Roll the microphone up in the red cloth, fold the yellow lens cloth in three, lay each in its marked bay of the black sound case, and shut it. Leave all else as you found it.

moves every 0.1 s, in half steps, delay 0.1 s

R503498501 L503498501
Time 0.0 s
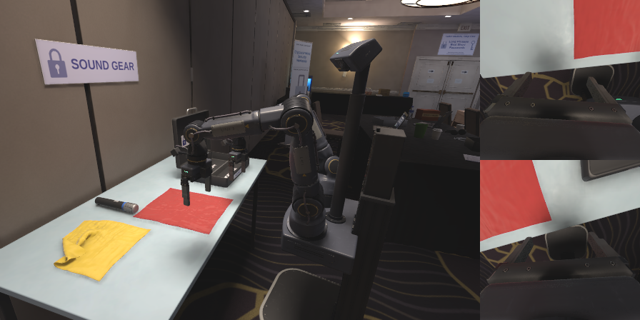C519 R499623537500600500547500588110e570535554 L465606448500600500547500588110e540530434

R503494501 L503494501
R503482501e498484501 L503480501e498482501
R503466501e498466501 L503464501e498464501
R503454501e500456500 L503452501e500458500
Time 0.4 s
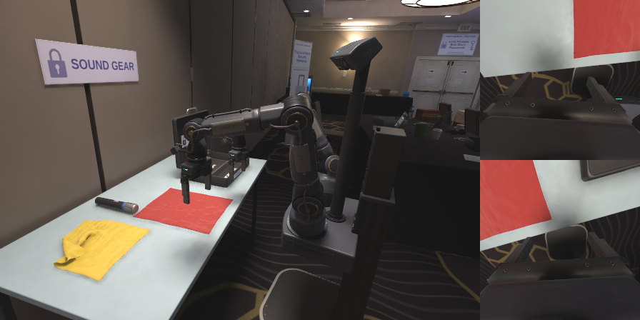C519 R499620537500600500547500588110e570533555 L465603447500600500547500588110e540528434

R503448501e502458499 L503448501e500458500
R501452502e500460500 L503452501e500460500
R501458502e500460500 L502458503e500460500
R503458501e500458500 L501456502e498458501
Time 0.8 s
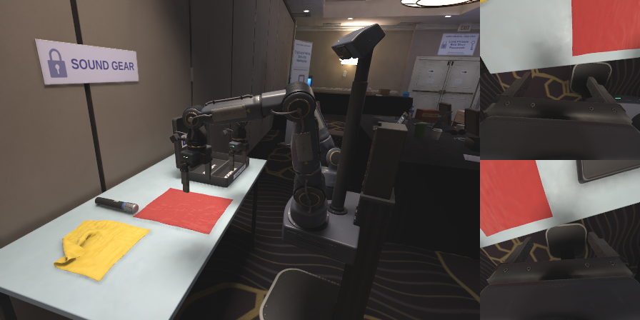C519 R499609537500600500547500588110e571524555 L465593447500600500547500588110e541519434

R503458501e500458500 L503456501e498458501
R503464501e497460499 L503464501e497460499
R503478501e496468501 L503478501e496466501
L503492501
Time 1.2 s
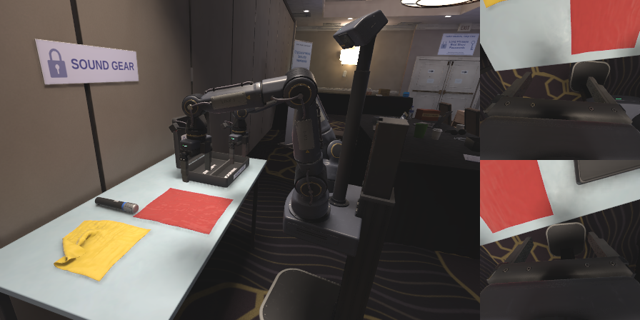C519 R499601537500600500547500588110e571515554 L465585448500600500547500588110e540510434

hold
hold
hold
hold
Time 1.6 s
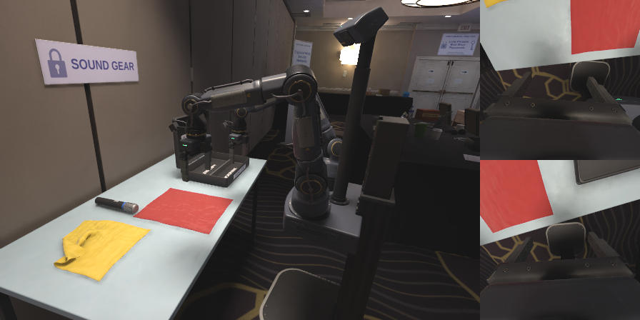C519 R499601537500600500547500588110e570513554 L465584447500600500547500588110e540508434

B502501500
B510505501
B521511503
B532517505
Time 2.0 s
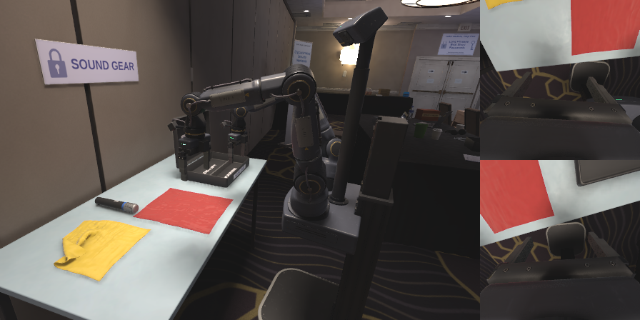C519 R497600537500600500547500588110e568513555 L463584447500600500547500588110e538508434

B541522506
B548525506
B552527507
B554529508
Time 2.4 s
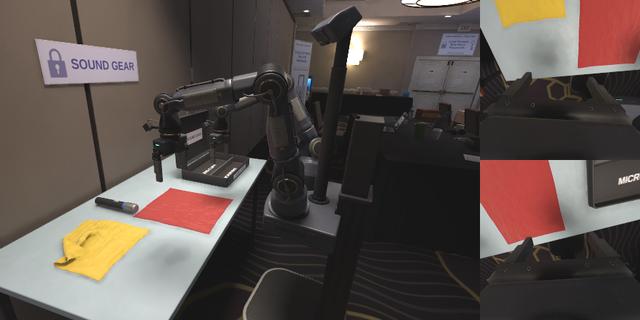C519 R474601535500600500546500589110e548513554 L441584445500600500546500589110e520508433

B553529508
B551527507
B544523506
B536519505
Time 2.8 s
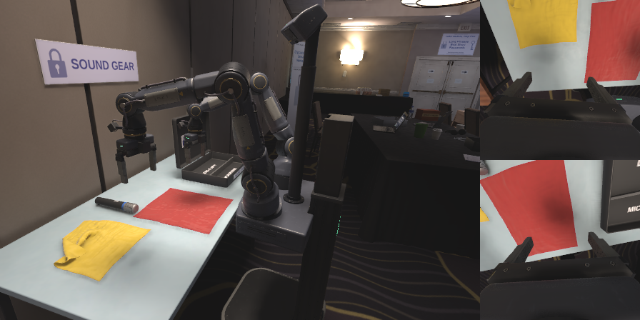C519 R446601532500600500543500590110e520513553 L416585441500600500543500590110e495508431

B526514503
B515508502
hold
hold
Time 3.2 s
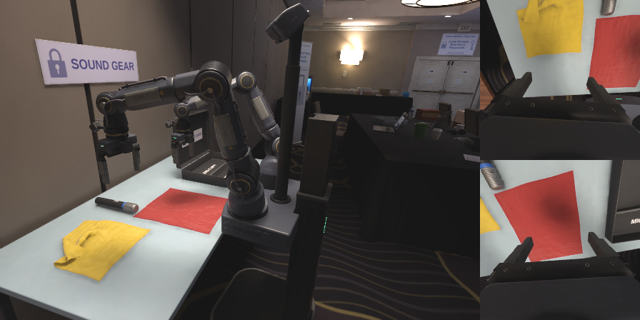C519 R435601530500600500543500590110e506513552 L405584439500600500543500590110e482508430

hold
hold
hold
hold
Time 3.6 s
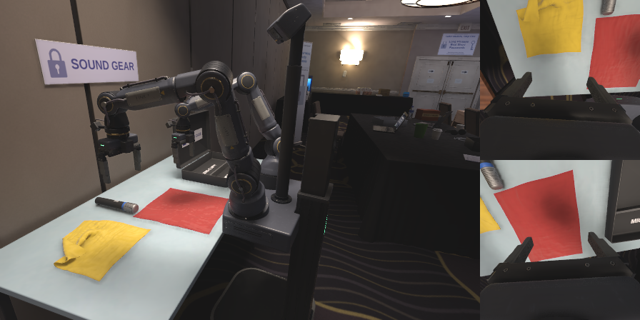C519 R435601530500600500543500590110e505513552 L406584439500600500543500590110e482508430

hold
R511500509500492500460 L498506511500500500460
R519502518500484500460 L488516525500498500460
R532506534500472500460 L476530543500498500460
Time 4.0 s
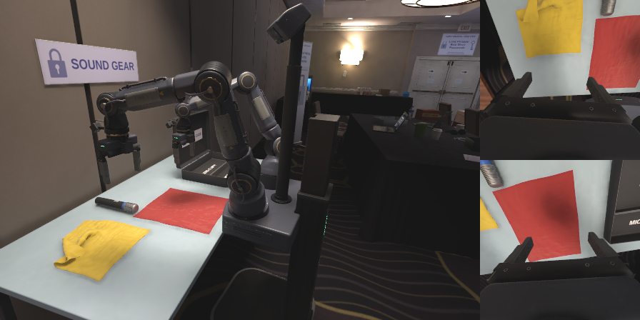C519 R437601531500600500539500592110e506513552 L405586441501600500542500591110e481508430

R543506543500462500500 L466540554500496500462
R551508550500456500460 L462548562
R552508552500452500466 L460550566499496503500
R553508554500452500500 L459552568499496503500
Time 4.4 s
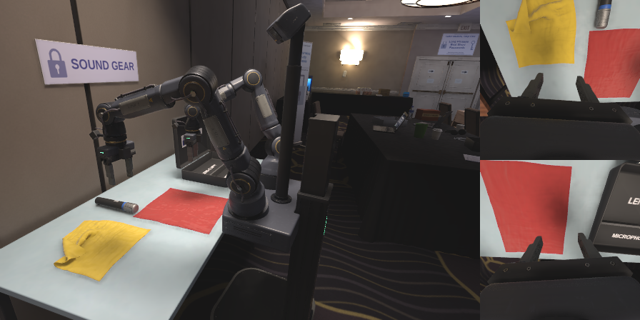C519 R446603541500600500510500600070e512510560 L397595453501600500540500592065e470511434

R553508554500454500500 L461550567501496502500
R554510555500452500500 L459552568500496500500
R554510555500450500500 L459550568500496500500
R553508554499450498500 L460550566501496502500
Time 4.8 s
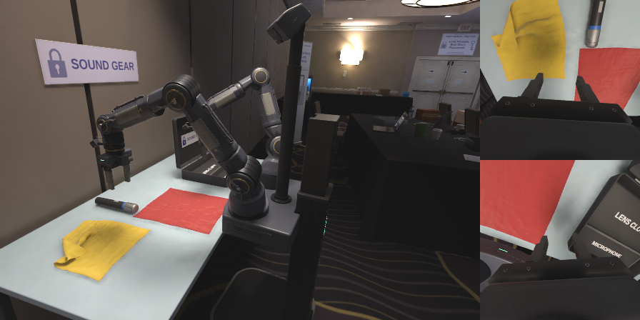C519 R457605553500600500473500596048e523508568 L387607468501600500537500593065e457517442

R552508552500452500500 L460550566501496502500
R554510555500452500500 L458552567501496502500
R554510555500452500500 L458552567501496502500
R552508552500452500500 L458552567501496502500
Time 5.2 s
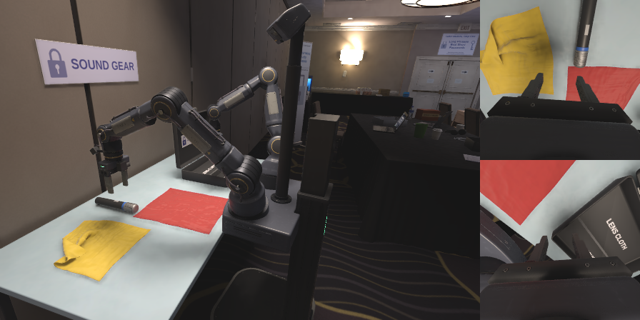C519 R468608565500600499440500580048e533507574 L378619483501600500534500594065e444527452

R552508552502452499500 L460552566500496500500
R549508549502454499500 L462548562500496500500
R546508546500458500500 L462546559499496503500
R535506534500468500500 L472534545499496503500
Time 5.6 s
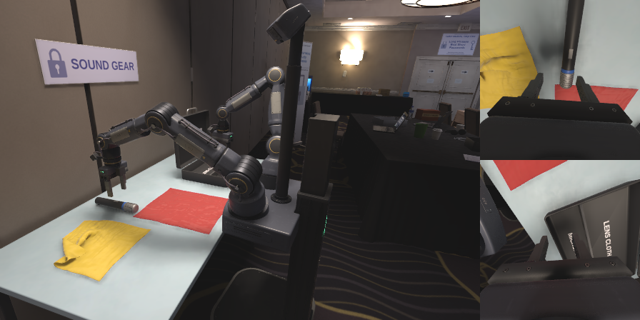C519 R479610577500600500416500554048e543507576 L368630497501600500531500595065e434540464

R523502520500480500500 L483520528
R510500508500490500500 L493508512
hold
R502498499
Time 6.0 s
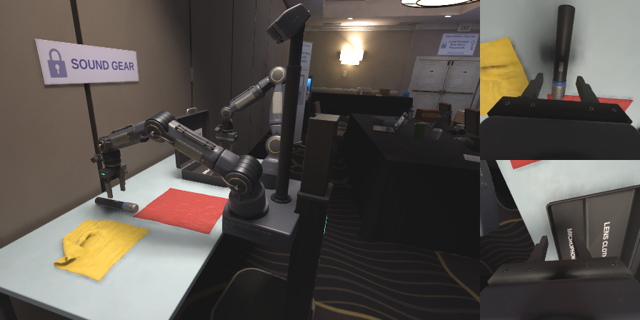C519 R483611581500600499409500543048e547507576 L365635503500600500530500595065e431549470

hold
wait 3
R502498499 L501496497
hold
hold
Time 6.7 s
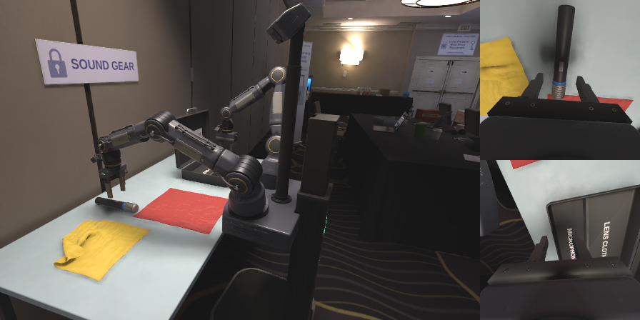C519 R483610581500600499410500543048e547507576 L365635502500600500530500595065e431548470

hold
L501516502
L501536504
L501554504
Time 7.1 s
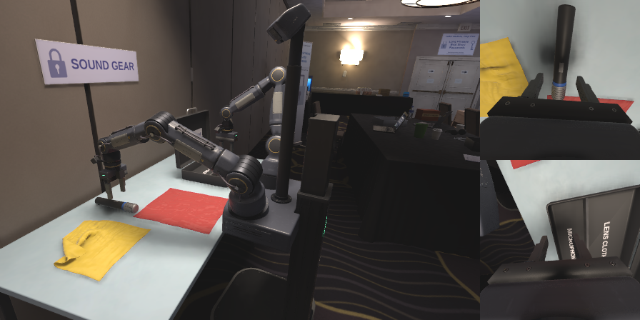C519 R483610581500600499410500543048e547507576 L365637503500600500530500595065e431549470

L499562503
L499556503
L501542502
L502528499
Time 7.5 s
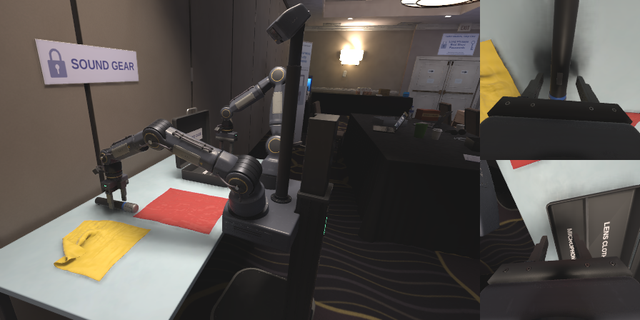C519 R483610581500600499410500543048e547507576 L364649504500600500530500595065e428556472

L503516498
L502506499
hold
hold
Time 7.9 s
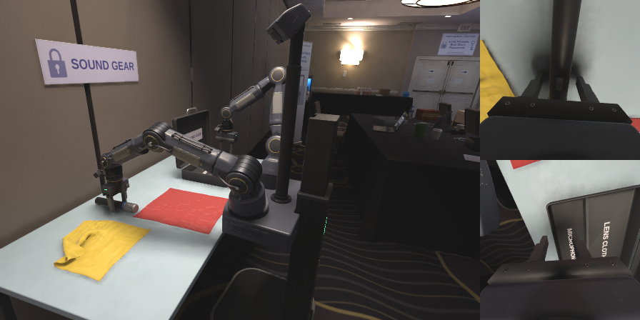C519 R483610581500600499410500543048e547507576 L364653503500600500530500595065e427559472

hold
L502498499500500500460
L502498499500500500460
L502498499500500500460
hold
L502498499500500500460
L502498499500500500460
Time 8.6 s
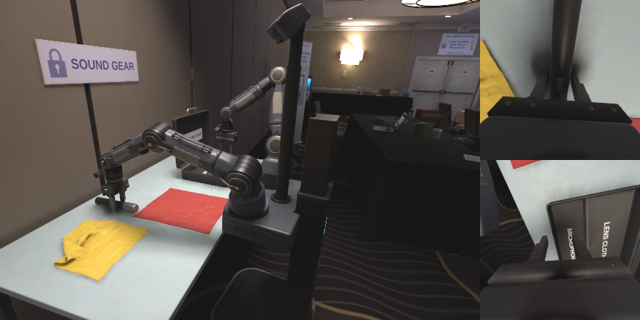C519 R483610581500600499410500543048e547507576 L364653503500600500530500595038e427559472

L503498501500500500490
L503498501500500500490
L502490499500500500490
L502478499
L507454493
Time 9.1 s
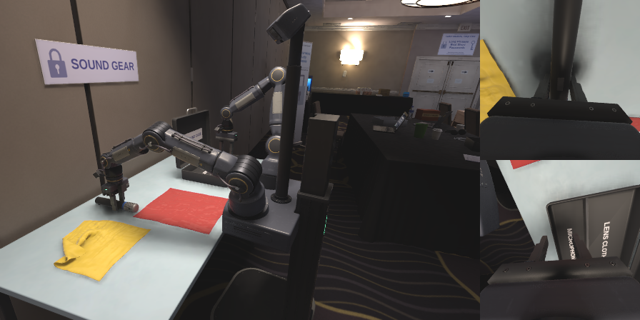C519 R483610581500600499410500543048e547507576 L364652503500600499530500595036e427559472

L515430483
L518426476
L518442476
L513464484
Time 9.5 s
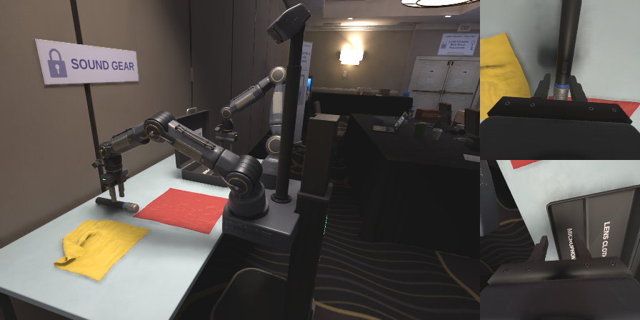C519 R483610581500600499410500543048e547507576 L367638500500600500530500595033e431548469

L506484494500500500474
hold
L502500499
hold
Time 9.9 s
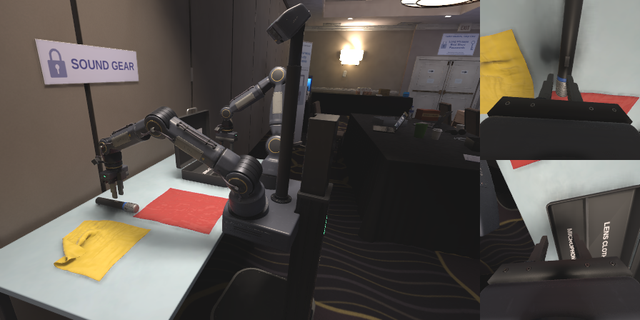C519 R483610581500600499410500543048e547507576 L368635499500600500530500595017e432545467

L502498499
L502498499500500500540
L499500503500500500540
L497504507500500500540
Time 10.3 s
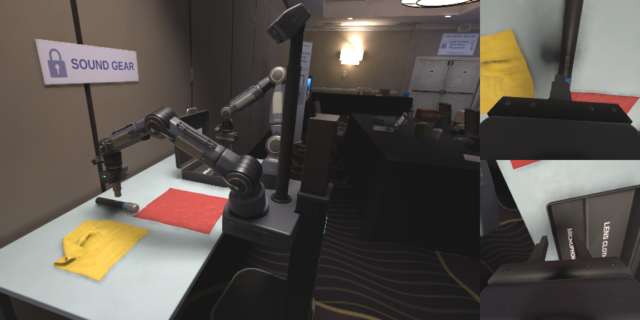C519 R483610581500600499410500543048e547507576 L368635499500600500530500595000e432545467

L495508511500500500540
L493510512500500500540
L492512513500500500533
L492514513
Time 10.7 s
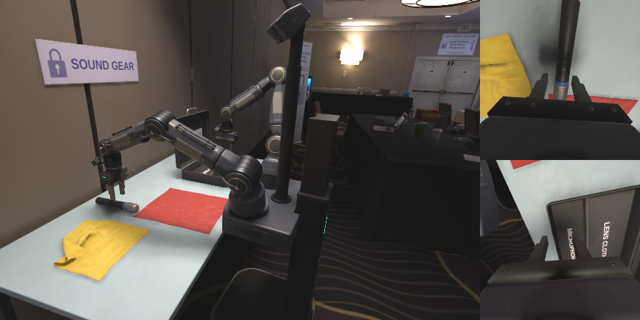C519 R483610581500600499410500543048e547507576 L366637501500600499530500595054e431547469

L494526509
L496540505
L497552502501500502500
L500556500
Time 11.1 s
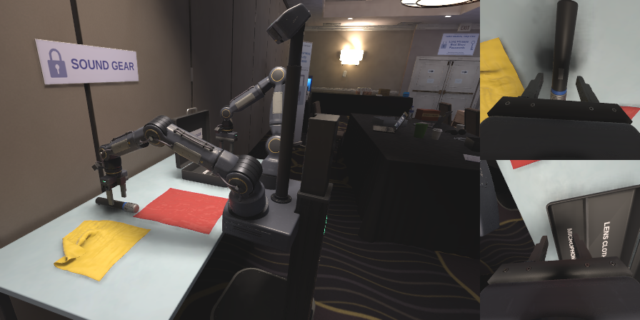C519 R483610581500600499410500543048e547507576 L365645503500600500530500595065e429553471

L502544499
L502524499
L503510501
hold
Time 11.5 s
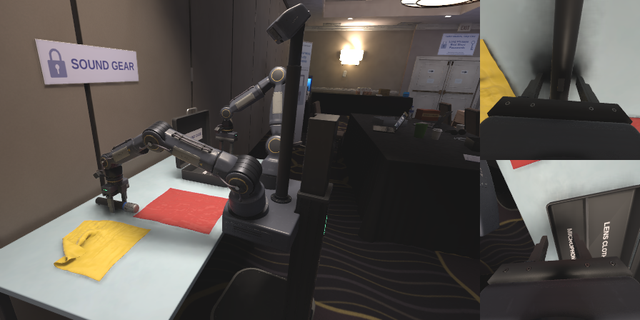C519 R483610581500600499410500543048e547507576 L364653503500600500530500595065e427558472

L502498499
hold
L502498499500500500460
L502498499500500500460
L502498499500500500460
hold
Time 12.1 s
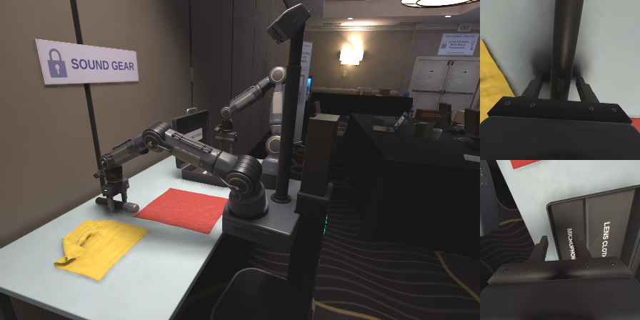C519 R483610581500600499410500543048e547507576 L364653503500600500530500595058e427559472

L502498499500500500460
L502498499500500500463
L502496499
L503484498
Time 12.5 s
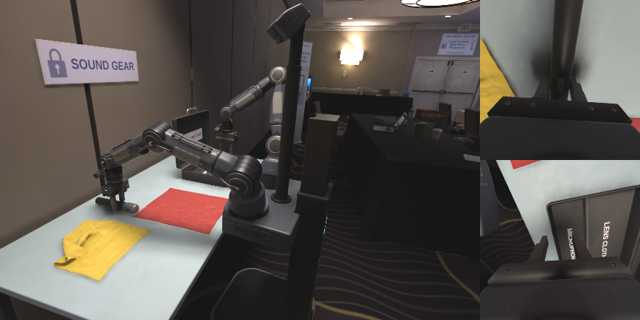C519 R483610581500600499410500543048e547507576 L364653503500600500530500595036e427559472

L505468497
L511442488
L517424479
L516428477
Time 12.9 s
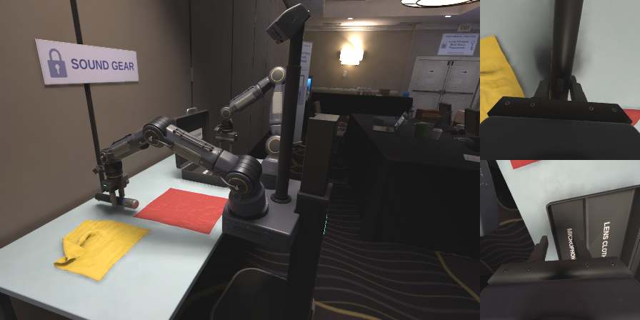C519 R483610581500600499410500543048e547507576 L366645501500600500530500595035e429553470

L514448481
L509472489
hold
hold
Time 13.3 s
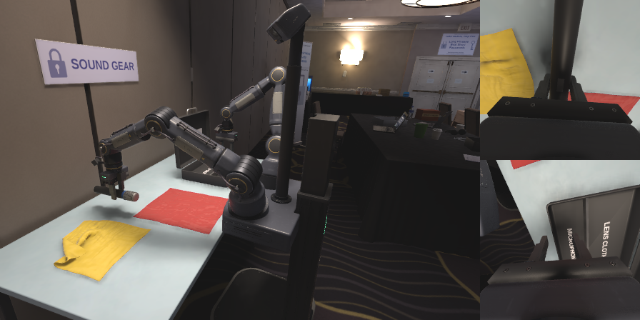C519 R483610581500600499410500543048e547507576 L368636498500600500530500595035e432544467

hold
B496501502
B486504507
B472507513
B459510519
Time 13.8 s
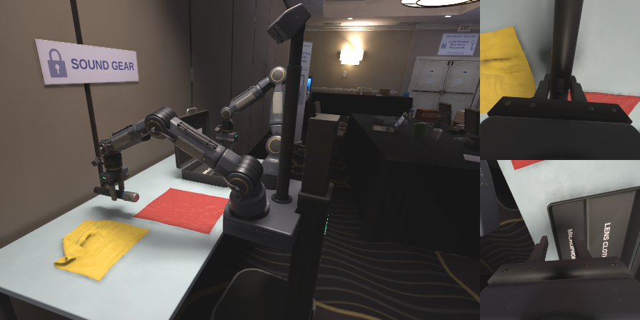C519 R483611579500600499409501542048e548507574 L370636495500600499529500596035e435544464

B449513523
B444514525
B445513525
B450512524
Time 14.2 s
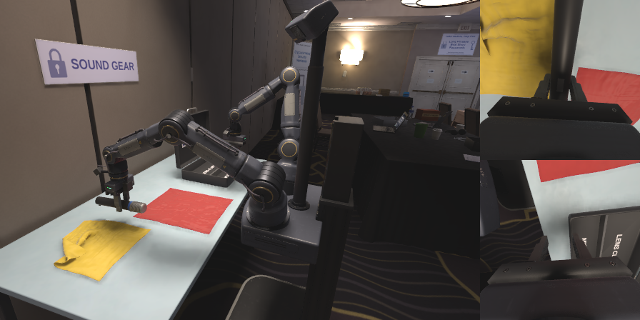C519 R495610561500600499407500536048e560507561 L387636470500600500523500597035e454544444

B460510520
B472507513
B488503506
hold
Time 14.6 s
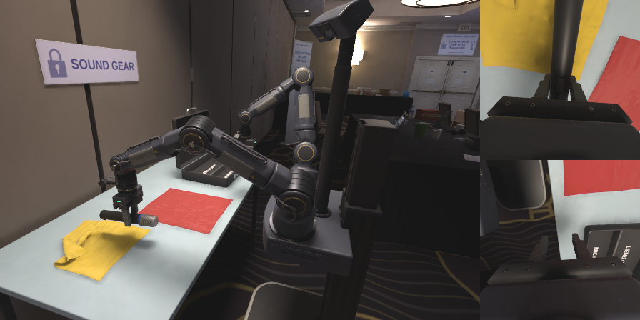C519 R506610547500600500405500530048e570507551 L403636449500600500517500599035e471545427

hold
hold
hold
hold
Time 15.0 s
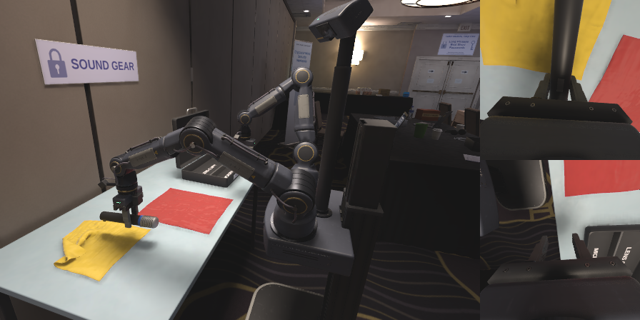C519 R505611547500600499405500530048e570507550 L403636449500600500517500599035e471545427

hold
hold
R497510495 L510498508500508500500
R491522489 L519500518500518500500
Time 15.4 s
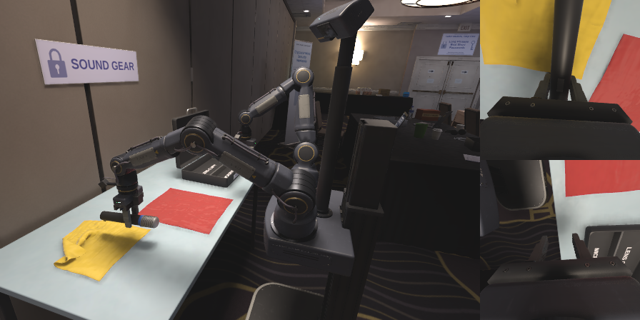C519 R506610547500600499405500530048e570507550 L404636449500600500517500599035e472544427

R479540483 L532502534500530500500
R472554476 L544504545500540500500
R468562473 L550504553500546500500
R467562472501500502500 L554504555500550500500
